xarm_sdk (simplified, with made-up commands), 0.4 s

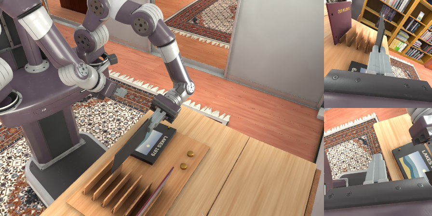R 303 124 164, -2 71 -71, 100 2 0, 0. L 461 100 121, 17 -98 -10, -94 -19 28, 2. Base. Camera 922 -336 741, -52 56 -65, 73 69 1
right.set_servo_cartesian([303.0, 123.8, 164.1, -179.9, -45.2, 91.1])
right.set_gripper_position(0)
left.set_servo_cartesian([460.9, 100.2, 121.4, 110.7, -72.8, -10.2])
left.set_gripper_position(22)
base.move(0.0, 0.0, 0.0)

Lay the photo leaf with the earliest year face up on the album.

right.set_servo_cartesian([302.9, 124.2, 164.1, -179.9, -45.1, 91.1])
right.set_gripper_position(3)
left.set_servo_cartesian([445.3, 184.8, 126.8, 107.2, -70.4, -6.9])
left.set_gripper_position(0)
base.move(0.0, 0.1, 0.0)
